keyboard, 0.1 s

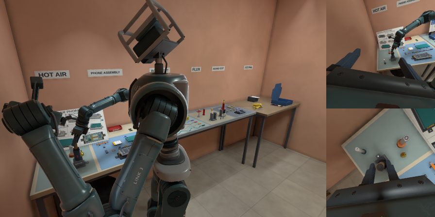R -530 476 860, -41 91 -5, -13 -1 99, 31. L -387 166 474, -54 25 81, 81 43 40, 110. Base. Camera 637, 0 29 96, 100 0 0

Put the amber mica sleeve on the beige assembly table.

R> x14
